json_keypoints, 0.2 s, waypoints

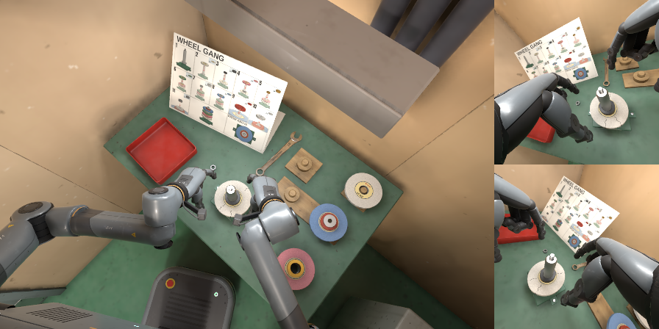R 479 -233 213, -6 25 -97, 99 16 -2, 54, tips 16 -2 123, 28 94 125, 6 44 75, -13 41 66. L 469 -96 209, -3 -18 -98, -100 0 4, 55, tips 17 3 124, 28 -95 125, 6 -43 75, -13 -40 66. Base. Camera 271 -280 1076, 33 9 -94, 21 -98 -2
{"right": {"points": [486.2, -263.4, 329.1, 442.8, -238.9, 213.8, 516.0, -227.1, 212.6], "thumb": [16.4, -1.7, 123.5], "index": [27.9, 93.8, 124.8], "middle": [5.6, 44.1, 74.7], "ring": [-13.1, 40.5, 66.4]}, "left": {"points": [472.7, -73.9, 327.2, 430.9, -95.7, 210.6, 506.3, -95.4, 207.9], "thumb": [16.6, 2.7, 123.6], "index": [28.0, -95.1, 125.3], "middle": [5.6, -43.3, 75.0], "ring": [-13.1, -39.8, 66.2]}, "base": [0.0, 0.0, 0.000]}

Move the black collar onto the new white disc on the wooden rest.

{"right": {"points": [486.6, -262.4, 286.2, 442.7, -237.9, 171.0, 516.8, -226.0, 169.7], "thumb": [16.6, -2.0, 123.1], "index": [27.6, 94.3, 124.7], "middle": [5.6, 44.1, 74.8], "ring": [-13.3, 40.3, 66.2]}, "left": {"points": [472.7, -73.6, 284.2, 430.9, -95.4, 167.6, 506.3, -95.2, 164.9], "thumb": [17.0, 2.2, 123.4], "index": [28.1, -94.9, 125.2], "middle": [5.6, -43.3, 75.1], "ring": [-13.4, -39.7, 65.5]}}
